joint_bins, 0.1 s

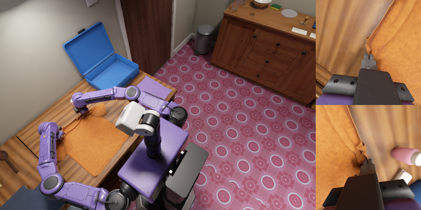R joints 95 2 73 43 -61 -78 -12, 698 -27 25, 30 6 -95, 93 -25 28, 3. L joints 95 27 77 62 -67 -79 -16, 696 182 23, 30 -4 -95, -92 -28 -28, 2. Torso joints 607. Base. Camera -128 196 1085, 33 -45 -83, -83 -56 -3

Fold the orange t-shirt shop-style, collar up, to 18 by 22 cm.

128 128 128 128 128 128 128 32 128 128 128 128 128 128 128 47 128 128 128 128
